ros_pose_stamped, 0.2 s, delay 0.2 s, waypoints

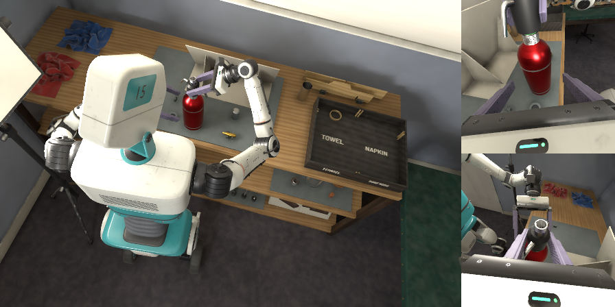R 468 -78 270, -1 79 -61, 100 2 0, 52. L 453 -12 145, 16 -82 -56, -98 -19 0, 128. Base. Camera -316 -244 1271, 46 -3 -89, 14 -98 10
right_pose: {position: {x: 0.4675, y: -0.0777, z: 0.2702}, orientation: {x: -0.629, y: -0.640, z: -0.310, w: 0.315}}
right_gripper: {position: 0.0515}
left_pose: {position: {x: 0.4526, y: -0.0116, z: 0.1451}, orientation: {x: 0.680, y: -0.562, z: 0.362, w: 0.300}}
left_gripper: {position: 0.1280}
base: {forward: 0.0000, left: 0.0000, turn_left: 0.000}

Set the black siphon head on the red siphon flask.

right_pose: {position: {x: 0.4672, y: -0.0778, z: 0.2600}, orientation: {x: -0.626, y: -0.637, z: -0.314, w: 0.320}}
right_gripper: {position: 0.0420}
left_pose: {position: {x: 0.4524, y: -0.0117, z: 0.1452}, orientation: {x: 0.680, y: -0.562, z: 0.362, w: 0.300}}
base: {forward: 0.0000, left: 0.0000, turn_left: 0.001}
